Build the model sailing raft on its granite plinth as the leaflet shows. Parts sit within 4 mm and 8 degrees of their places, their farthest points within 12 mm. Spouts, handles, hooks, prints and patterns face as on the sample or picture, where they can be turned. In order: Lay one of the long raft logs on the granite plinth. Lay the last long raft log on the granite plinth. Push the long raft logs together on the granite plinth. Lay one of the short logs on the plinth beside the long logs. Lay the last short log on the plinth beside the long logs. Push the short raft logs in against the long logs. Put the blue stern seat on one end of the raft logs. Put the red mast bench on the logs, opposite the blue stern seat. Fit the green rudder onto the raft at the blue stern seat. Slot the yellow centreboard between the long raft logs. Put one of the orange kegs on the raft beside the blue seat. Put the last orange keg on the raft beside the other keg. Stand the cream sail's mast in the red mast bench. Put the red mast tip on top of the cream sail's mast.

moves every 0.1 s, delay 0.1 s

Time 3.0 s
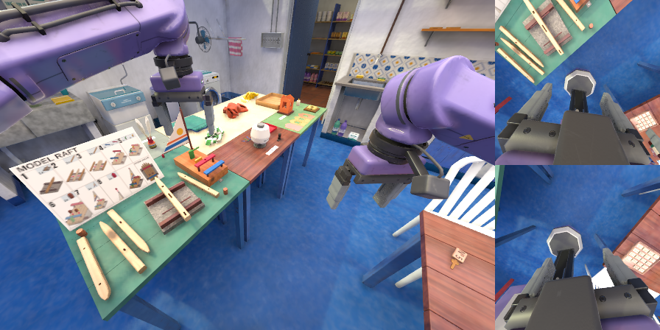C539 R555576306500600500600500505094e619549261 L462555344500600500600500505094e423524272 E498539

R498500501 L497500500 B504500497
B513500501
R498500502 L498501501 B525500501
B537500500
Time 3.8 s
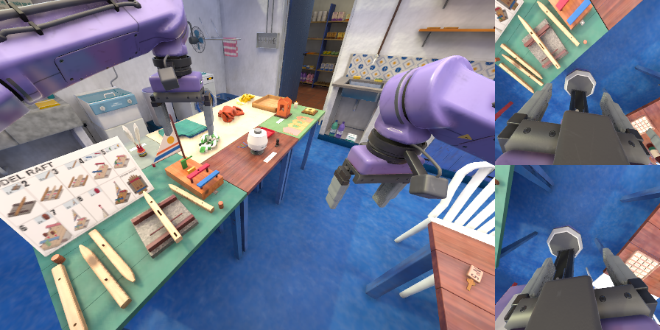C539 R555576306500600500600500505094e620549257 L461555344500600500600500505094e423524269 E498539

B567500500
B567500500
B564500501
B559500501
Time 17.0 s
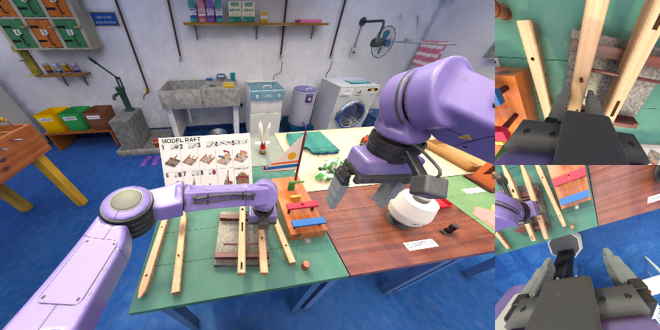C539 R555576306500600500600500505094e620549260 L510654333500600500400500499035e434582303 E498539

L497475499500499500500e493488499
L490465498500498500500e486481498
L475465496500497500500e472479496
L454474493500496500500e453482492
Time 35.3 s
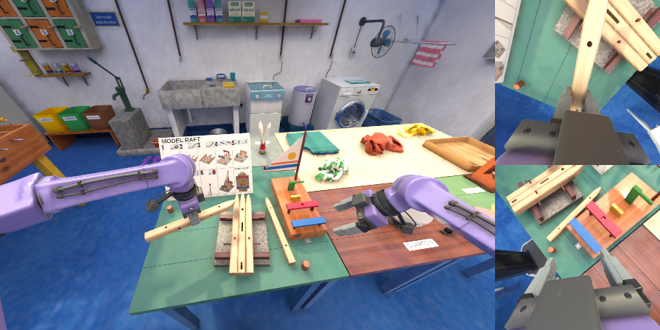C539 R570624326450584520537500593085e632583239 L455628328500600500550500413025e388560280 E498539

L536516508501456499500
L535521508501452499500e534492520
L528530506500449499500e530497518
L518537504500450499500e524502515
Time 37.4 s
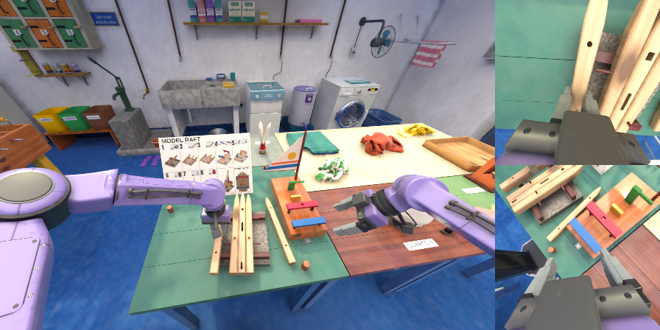C539 R570624326450584520537500593085e632583239 L471653332500600501600500501025e407560294 E498539

L508501500
L508500500
L506500500
hold
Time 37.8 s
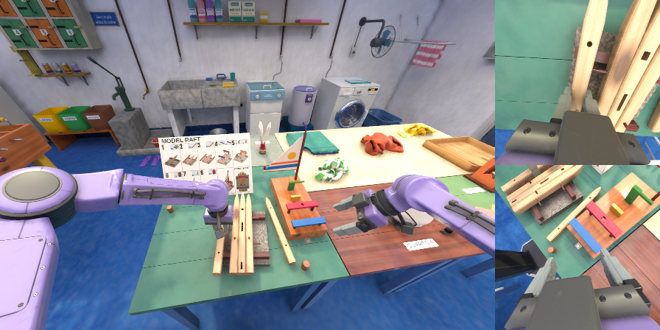C539 R570624326450584520537500593085e632583239 L474654332500600501600500502025e409560295 E498539

hold
hold
hold
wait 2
R495500503499503499500 L500500500500500499510
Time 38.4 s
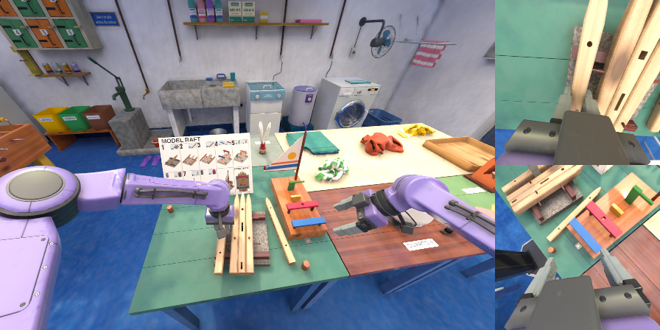C539 R570624326450584520537500593085e632583239 L474654332500600501600500502025e410560295 E498539

R489500506497506498500 L500498500
R478505511495511497500 L500491500
R470510515494514496500 L500481500500502500500
R467513516494515495500 L500473500500513498500e490493493
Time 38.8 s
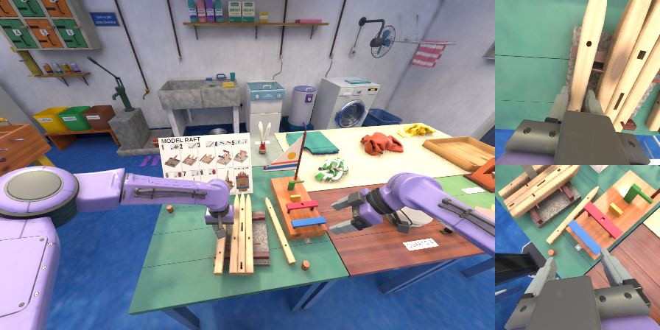C539 R567624328453586520543502590085e632582243 L474653332500600501600500502035e409560295 E498539

R468513515494515495500 L500469500501525497500e484498492
R465515517494518495500 L497474502501534495500e478507492
R459518520493521495460 L494482504501536495500e478511493
R453521523493524494460 L490492503502536495500e477514492
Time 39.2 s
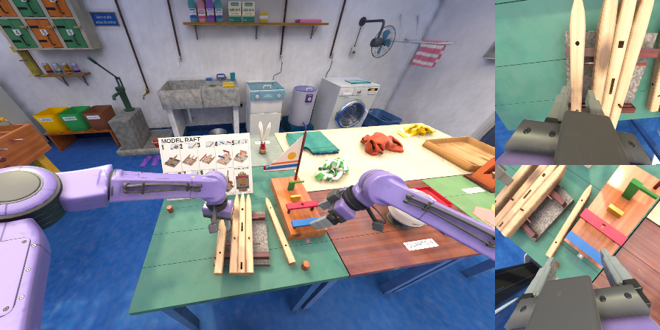C539 R557629333461590521558506581085e630580256 L474644333503600501598497480035e405558292 E498539

R452521524493524494462 L487498500502535495540e476515491
R457519521495522494500e470497555 L486499492503534495540e474515488
R464515517497519495500 L487497486503534495540
R466518516497520495500 L489496481504533495511
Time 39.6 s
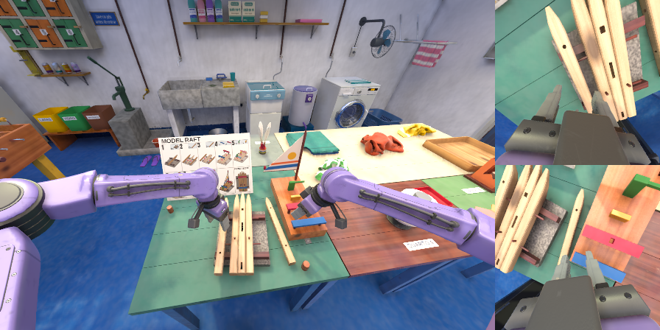C539 R542635340473594522577507563032e621578275 L471642332510600501582493443074e398563289 E498539

R466522516497522495500 L491498480504534495500
R471532515498524495500 L493505482506537494500e477518485
R478539512498525495500 L494513485507542494500e478523486
R488538507499521496500 L496523490508544493500e483529490
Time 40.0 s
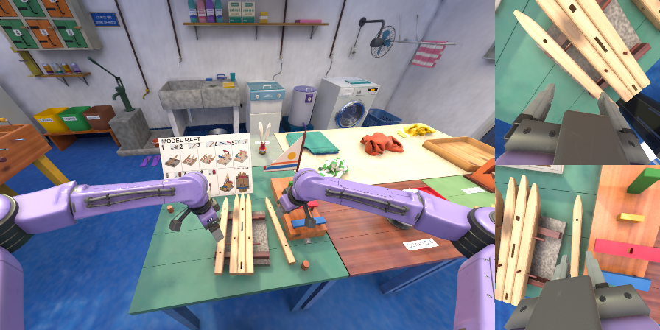C539 R531642346485596524590504543032e610578289 L468642327516599501554492416085e389567284 E498539

R495531502500515497500 L499528494508542494500e489528494
R500519500 L500529497507532495500
L501525499505520497500
R501503500500501500500 L500517500
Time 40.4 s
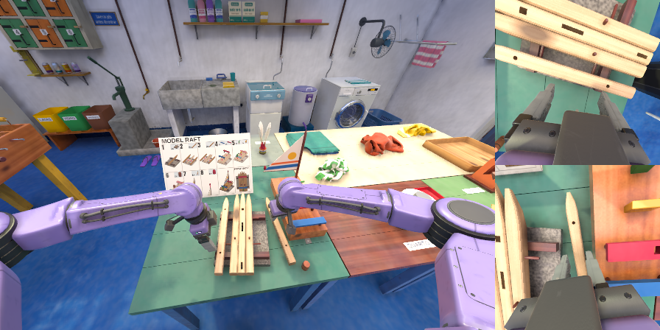C539 R528653347494597525597500524032e603580295 L467650324523597500510498401085e385576281 E498539

hold
L500503500500501500500
hold
hold
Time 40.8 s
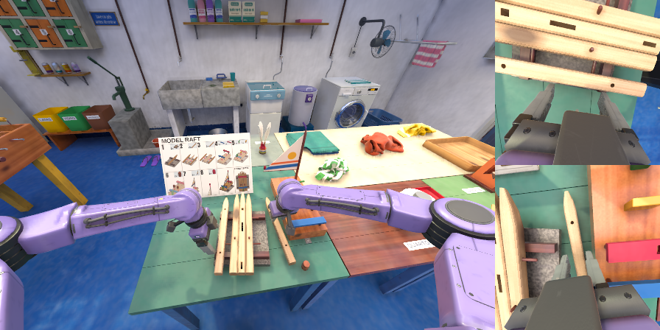C539 R528654347494597525597500523032e603580295 L467654324524597501502500400085e385578281 E498539

R500500500
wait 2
R499506500
R499512500
R499519499
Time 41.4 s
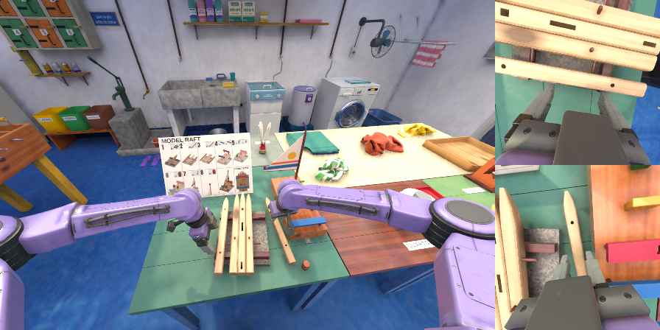C539 R528654347494597525597500523032e603580295 L467654324524597500502500400085e385578282 E498539

R499522500e497511502
R499522500e497511502
R500519499e498511501
R500512499
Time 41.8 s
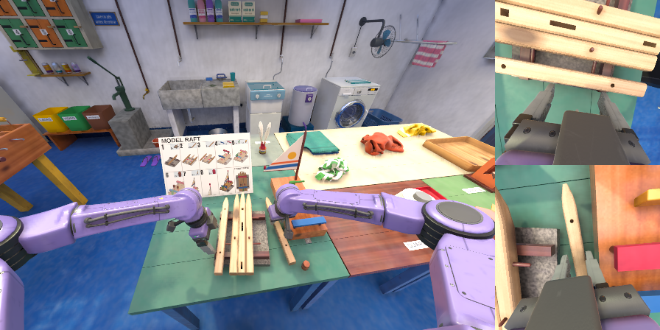C539 R528661347494597525597500523032e602583296 L467654324524597500502500400085e385578281 E498539

hold
R500502500
hold
R500500500500500500468
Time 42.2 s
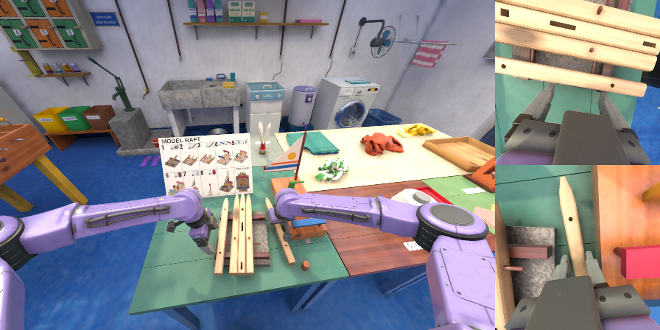C539 R528664347494597525597500523032e601585296 L467654324524597500502500400085e385578282 E498539

hold
hold
hold
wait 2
R500490500
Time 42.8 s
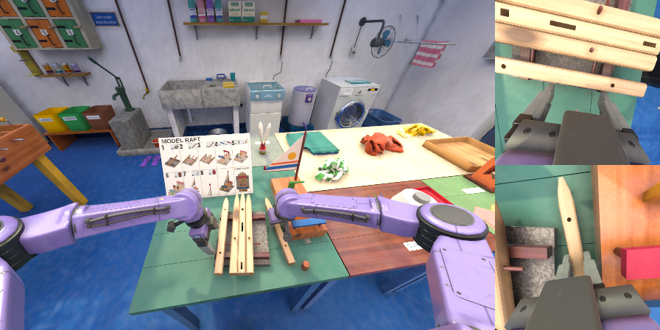C539 R528664347494597525597500523025e602585296 L467654324524597500502500400085e385578282 E498539

R500480500
R500468500 L500500499
R499461499500501500500e504484497
R494463492500504500500
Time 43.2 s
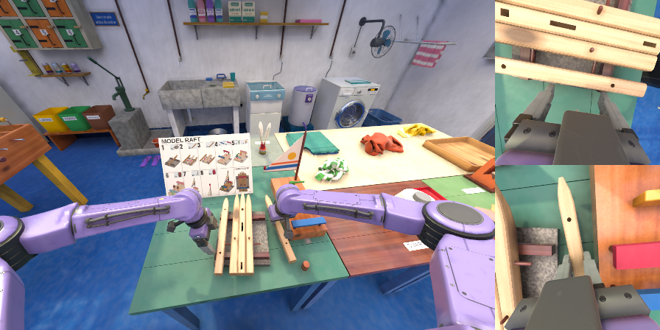C539 R528658347494597525597500523025e602583295 L467654324524597500502500400085e385578281 E498539

R487469484500508500500
R479478477500510499500
R474484475500511499500
R470494479500512500500e477491514
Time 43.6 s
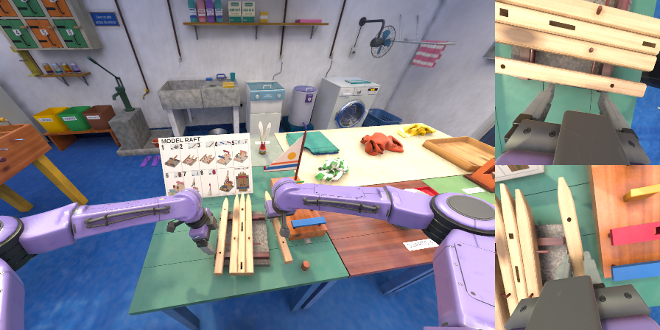C539 R523648342496596526599500515025e601577296 L467654324524597500502500400085e384578281 E498539

R470503484500511500500e475497515
R478513491500509500500
R488518496500506500500
R496515498
